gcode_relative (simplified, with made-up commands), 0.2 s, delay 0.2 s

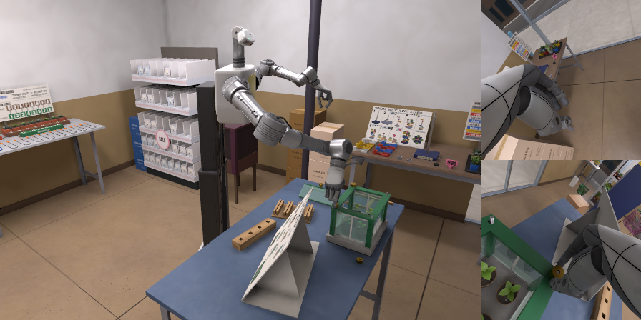R 561 -496 184, 0 0 -100, -27 -96 0, 12, tips 15 30 134, 17 68 136, 7 47 69, -11 46 61. L 523 457 385, 0 0 -100, -98 -19 0, 18, tips 16 -34 134, 26 -68 135, 7 -68 135, -11 -44 71. Base. Camera 441 -1721 851, -20 91 -37, 98 21 -2

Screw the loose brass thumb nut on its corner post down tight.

T1 G91 G1 X0.0 Y-0.7 Z0.0 A0.2 B-0.3 C15.6 S17.8
T1 M100 (thumb) -1.0 -4.0 -0.1
T1 M100 (index) -1.1 6.7 0.1
T1 M100 (middle) 0.1 -0.4 2.7
T1 M100 (ring) 0.0 -1.3 2.9
T2 G91 G1 X0.0 Y0.0 Z0.0 A0.0 B0.0 C0.0 S17.8
